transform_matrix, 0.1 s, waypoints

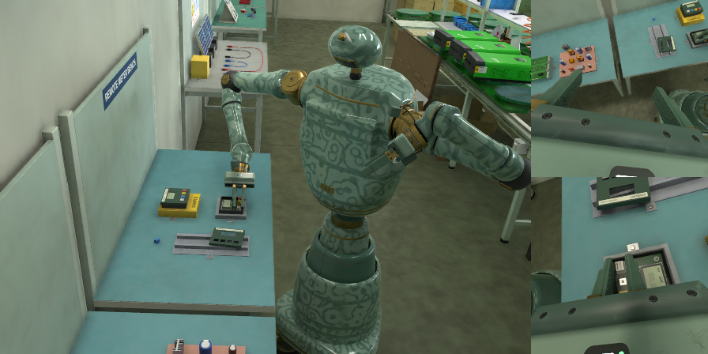R 313 -274 791, 52 52 -68, 71 -70 0, 19. L 408 303 1201, 51 -53 -67, -85 -44 -30, 110. Base. Camera 1420 914 1774, -64 -61 -47, -71 70 5
right matrix: 0.478 0.710 0.518 0.313 0.484 -0.704 0.519 -0.274 0.733 0.003 -0.680 0.791; gripper: 0.019
left matrix: 0.137 -0.847 0.514 0.408 -0.720 -0.442 -0.535 0.303 0.680 -0.297 -0.671 1.201; gripper: 0.110
base: 0.000 0.000 0.000

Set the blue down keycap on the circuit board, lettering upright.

right matrix: 0.485 0.707 0.515 0.313 0.484 -0.707 0.516 -0.274 0.729 -0.001 -0.685 0.796
left matrix: 0.137 -0.846 0.515 0.408 -0.720 -0.442 -0.535 0.303 0.681 -0.298 -0.669 1.201
